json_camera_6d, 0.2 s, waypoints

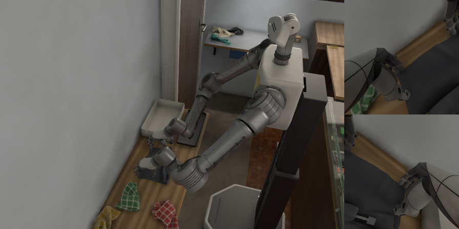R -87 202 1810, -3 75 66, -96 -21 20, 56, tips 13 15 134, 25 87 135, 7 87 135, -11 88 131. L -137 321 1673, -3 75 66, 96 21 -19, 55, tips 13 -15 134, 25 -87 136, 7 -87 135, -11 -87 132. Base. Camera 1371, 1 -75 -66
{"right": {"position": [-0.087, 0.202, 1.810], "rotation": [-0.289, 0.624, -0.726, -0.957, -0.211, 0.200], "gripper": 0.056, "thumb": [0.013, 0.015, 0.134], "index": [0.025, 0.087, 0.135], "middle": [0.007, 0.087, 0.135], "ring": [-0.011, 0.088, 0.131]}, "left": {"position": [-0.137, 0.321, 1.673], "rotation": [0.282, -0.630, 0.724, 0.959, 0.211, -0.189], "gripper": 0.055, "thumb": [0.013, -0.015, 0.134], "index": [0.025, -0.087, 0.136], "middle": [0.007, -0.087, 0.135], "ring": [-0.011, -0.087, 0.132]}, "base": [0.000, 0.000, 0.000]}

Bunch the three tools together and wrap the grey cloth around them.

{"right": {"position": [-0.087, 0.208, 1.815], "rotation": [-0.289, 0.623, -0.726, -0.957, -0.212, 0.199], "gripper": 0.056, "thumb": [0.012, 0.015, 0.134], "index": [0.025, 0.086, 0.135], "middle": [0.007, 0.087, 0.135], "ring": [-0.011, 0.088, 0.131]}, "left": {"position": [-0.137, 0.327, 1.677], "rotation": [0.281, -0.630, 0.724, 0.959, 0.211, -0.189], "gripper": 0.055, "thumb": [0.012, -0.015, 0.134], "index": [0.025, -0.087, 0.136], "middle": [0.007, -0.087, 0.135], "ring": [-0.011, -0.087, 0.132]}, "base": [0.000, 0.000, 0.000]}
